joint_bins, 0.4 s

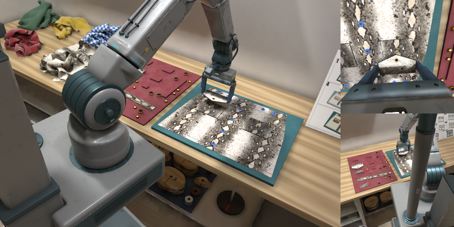R joints 5 48 9 96 -12 37 -1, 603 20 66, 0 0 -100, -20 98 0, 103. Torso joints 522. Base. Camera -211 -485 712, 58 53 -62, 70 -72 4

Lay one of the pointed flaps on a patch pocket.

127 133 126 135 126 116 130 213 128 128 128 128
